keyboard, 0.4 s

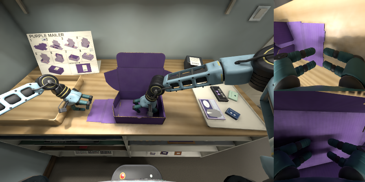R 35 507 293, -24 97 1, -97 -24 1, 36, tips 18 -26 111, 19 26 110, -19 26 110, -19 -27 111. L -271 483 301, 50 87 -1, -87 50 3, 16, tips 19 16 109, 19 -16 109, -19 -16 109, -19 16 109. Base. Head 0 49. Camera 511, 0 75 66, 100 0 0

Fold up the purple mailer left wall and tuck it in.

R> z7 L> d2 f12
